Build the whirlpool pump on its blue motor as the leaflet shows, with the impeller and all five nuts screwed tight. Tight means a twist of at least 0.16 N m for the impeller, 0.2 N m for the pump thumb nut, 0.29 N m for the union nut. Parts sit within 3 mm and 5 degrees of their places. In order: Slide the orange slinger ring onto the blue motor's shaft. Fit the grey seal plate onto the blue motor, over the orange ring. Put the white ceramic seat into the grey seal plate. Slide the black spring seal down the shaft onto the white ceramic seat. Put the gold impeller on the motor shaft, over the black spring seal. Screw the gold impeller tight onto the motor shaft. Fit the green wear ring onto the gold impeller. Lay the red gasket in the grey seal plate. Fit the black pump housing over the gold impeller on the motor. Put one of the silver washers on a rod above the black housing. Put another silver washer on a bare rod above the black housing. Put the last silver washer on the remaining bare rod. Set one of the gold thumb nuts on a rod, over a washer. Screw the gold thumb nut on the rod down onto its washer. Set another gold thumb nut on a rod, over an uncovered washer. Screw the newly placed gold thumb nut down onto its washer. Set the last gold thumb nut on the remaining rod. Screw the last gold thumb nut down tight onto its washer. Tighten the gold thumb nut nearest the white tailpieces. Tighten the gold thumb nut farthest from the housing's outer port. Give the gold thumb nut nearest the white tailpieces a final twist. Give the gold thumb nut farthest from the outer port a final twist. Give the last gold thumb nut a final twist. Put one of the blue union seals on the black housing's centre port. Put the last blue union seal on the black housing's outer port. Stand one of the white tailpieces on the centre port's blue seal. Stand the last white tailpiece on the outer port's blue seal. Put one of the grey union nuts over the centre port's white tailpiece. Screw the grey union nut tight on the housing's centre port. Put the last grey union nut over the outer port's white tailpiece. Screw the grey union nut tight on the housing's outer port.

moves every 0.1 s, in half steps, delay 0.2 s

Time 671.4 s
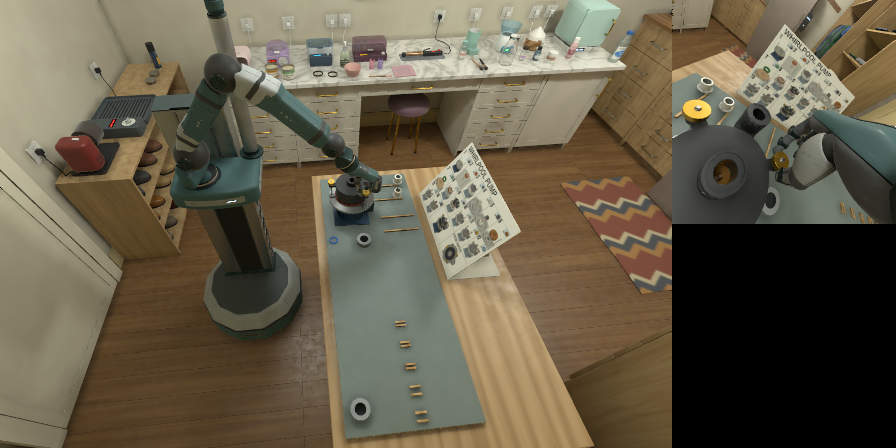C552 R528712460500600500599500489005t504533623i524561626m507544570e427608467

Rt505495500i496505500
Rt508496500i493503500
Rt509498500i492502500
Rt499500500i501500500
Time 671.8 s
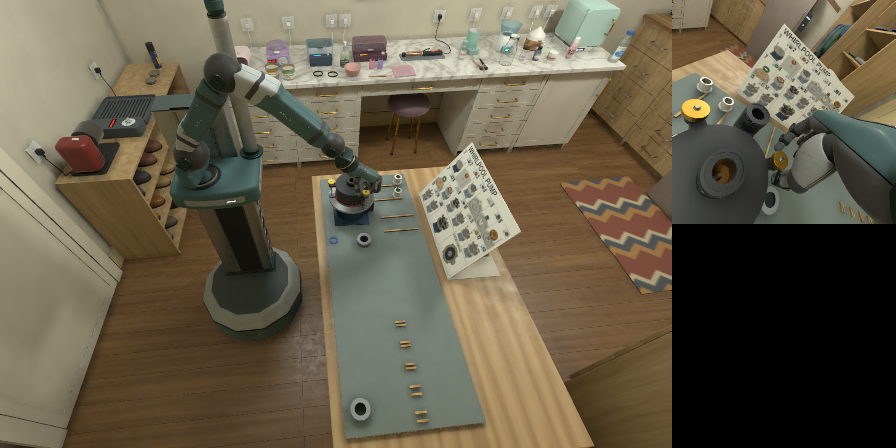C552 R528712459500600500599500489015t508526624i523568626m507544570e427608467

Rt501500501i498500500m500500503
Rt502499501i497500500m499499505
Rt504499500
R500496500t503499500i498501500m500500502
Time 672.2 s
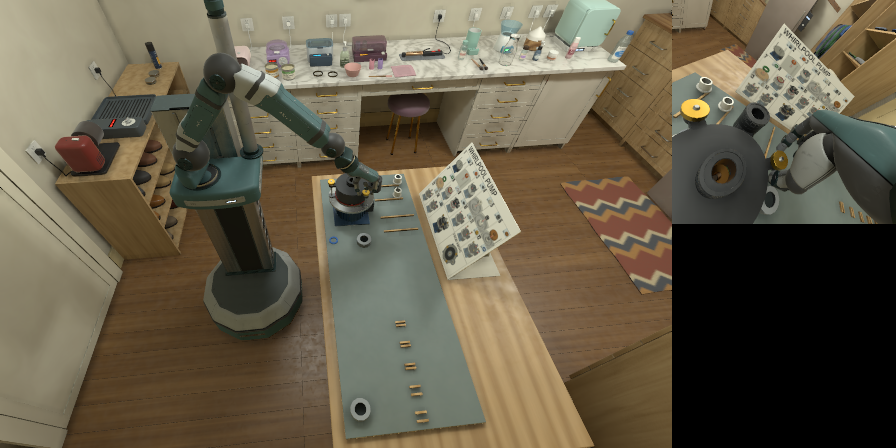C552 R528712459500600500599500489016t511525624i520568626m507544570e427608467

R500476500t501499500
R498454504
R495450534500494500500
R495458569500486500500
